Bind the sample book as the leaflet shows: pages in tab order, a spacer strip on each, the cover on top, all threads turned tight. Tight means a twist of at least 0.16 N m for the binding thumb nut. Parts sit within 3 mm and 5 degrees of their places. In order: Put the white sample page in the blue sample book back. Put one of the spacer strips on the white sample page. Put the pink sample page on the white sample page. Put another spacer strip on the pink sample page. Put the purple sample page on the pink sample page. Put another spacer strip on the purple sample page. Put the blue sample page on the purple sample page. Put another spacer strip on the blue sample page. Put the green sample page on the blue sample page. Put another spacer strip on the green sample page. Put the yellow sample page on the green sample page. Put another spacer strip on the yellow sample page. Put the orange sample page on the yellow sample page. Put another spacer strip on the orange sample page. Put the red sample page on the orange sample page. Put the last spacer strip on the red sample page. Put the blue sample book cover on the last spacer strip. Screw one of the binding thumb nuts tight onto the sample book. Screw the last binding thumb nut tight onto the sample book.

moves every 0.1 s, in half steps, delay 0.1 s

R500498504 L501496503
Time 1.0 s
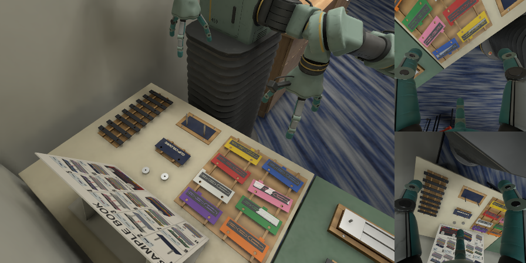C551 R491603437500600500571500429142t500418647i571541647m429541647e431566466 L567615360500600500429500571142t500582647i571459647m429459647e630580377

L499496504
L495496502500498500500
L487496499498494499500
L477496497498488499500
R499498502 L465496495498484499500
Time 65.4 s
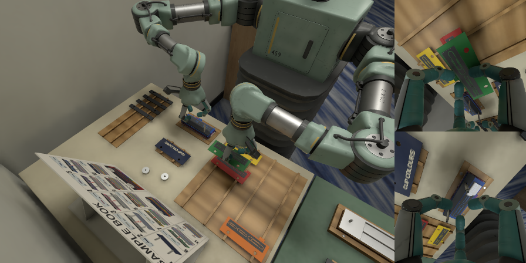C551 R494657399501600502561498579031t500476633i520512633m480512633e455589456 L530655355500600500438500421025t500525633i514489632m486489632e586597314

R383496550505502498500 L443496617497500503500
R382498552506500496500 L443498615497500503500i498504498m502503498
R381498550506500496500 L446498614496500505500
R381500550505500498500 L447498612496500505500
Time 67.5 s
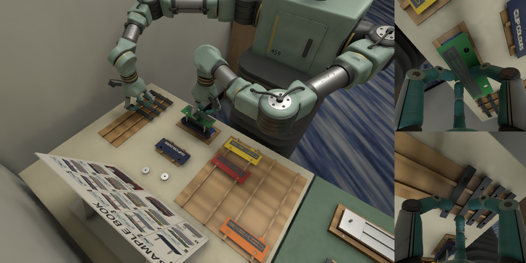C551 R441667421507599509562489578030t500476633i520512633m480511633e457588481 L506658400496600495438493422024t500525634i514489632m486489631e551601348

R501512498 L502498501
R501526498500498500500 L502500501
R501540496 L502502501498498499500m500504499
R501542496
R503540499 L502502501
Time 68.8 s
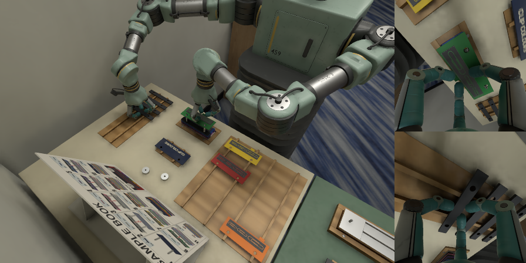C551 R441677421507599509561489578020t500480631i514510631m486510631e456593478 L505662401496600494439493421024t500525634i514489631m486489631e551603349

Rm502496500 L504500500
hold
hold
L502512501
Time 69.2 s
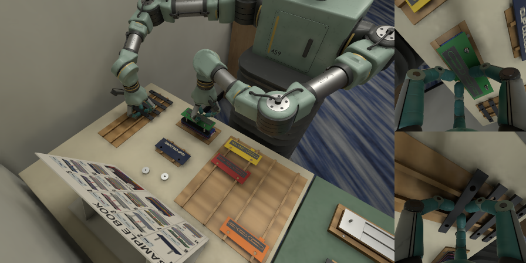C551 R440677420507599509561489578019t500480632i514510631m487510631e456593478 L506662401496600494439493421024t500525634i514489631m486489631e551603349

R502498501 L502526501501502503500
R502488501 L502536501
R504470501 L503536499t500495498i499503499m501502499
R506444500 L503524499t500498499i500501499m500501499
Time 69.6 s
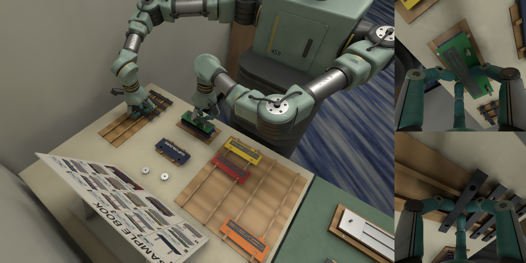C551 R440677420507599509561489578020t500480633i514510632m487510632e456593478 L505667401495600495438493422024t500525634i514489631m486489631e552606349

R512420498 Lt500501500i501500500m499500500
R527410491 L504500501t500503500i502499500m498499500
R543414483 L504494501t500504499i504498500m497498500
R566432475 L504474501503500499500t500506500i508496501m493496501
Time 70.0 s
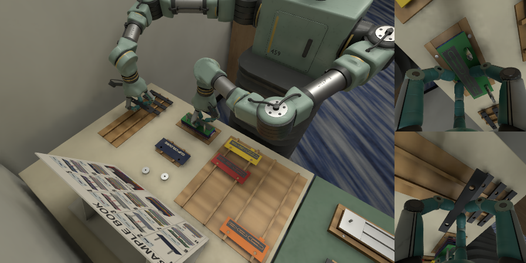C551 R443664420507599509561489578020t500480633i514509632m487509632e456588481 L505670401495600495438493422027t500527634i515489631m485489631e553608349

R582452468 L503452499504500495500t500504499i509496501m491496501
R596472463i499496499m501495499 L510434491507500494500t500501500i508497501m492497501
R602486459 L524432482507500492500
R607494459e493502452 L553446463509500493500i503500500m497500500
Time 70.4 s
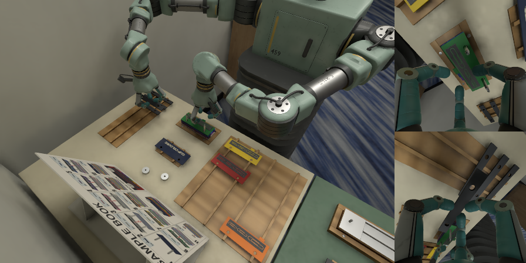C551 R457657414507599509561489578020t500479633i514509632m487509632e456585479 L506662400498600498438497421042t500531633i524485632m476485632e552604348

R608496457 L580464444507500494500m498500500
R609498457 L602482428507500494500t500499499
R609496457 L610492423
R607498459 L613500422504500495500e594516410
